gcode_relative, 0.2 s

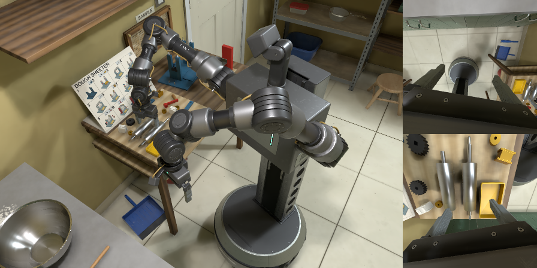R 339 -508 120, 0 -1 -100, -47 88 -1, 88. L 527 7 329, 0 0 -100, 0 -100 0, 110. Base. Camera 814 533 1213, -42 -54 -73, -76 65 -5

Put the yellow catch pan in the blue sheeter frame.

T1 G91 G1 X19.0 Y41.0 Z-15.5 A0.2 B0.1 C-6.7 S87.7
